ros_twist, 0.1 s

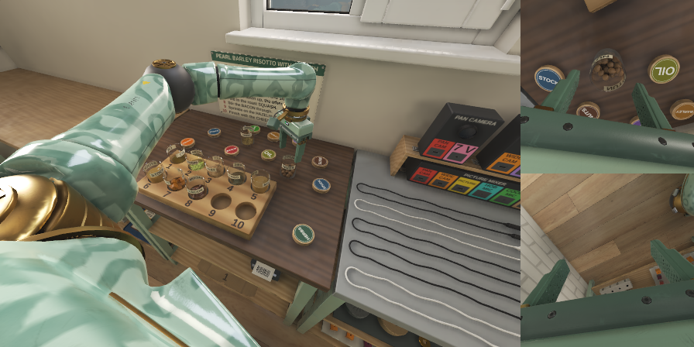R 29 -605 729, 0 -1 -100, -1 100 -1, 110. L 586 291 925, 0 0 -100, 36 93 0, 72. Base. Head 40 45. Camera 155 52 1311, 54 45 -71, 64 -77 0

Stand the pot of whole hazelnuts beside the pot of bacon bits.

right_twist: {linear: {x: 0.000, y: 0.000, z: 0.000}, angular: {x: 0.00, y: 0.00, z: 0.00}}
right_gripper: {position: 0.110}
left_twist: {linear: {x: 0.000, y: 0.000, z: 0.000}, angular: {x: 0.00, y: 0.00, z: 0.00}}
left_gripper: {position: 0.072}
cmd_vel: {linear: {x: 0.000, y: 0.000}, angular: {z: 0.00}}
head: {pan: 0.00, tilt: 0.00}
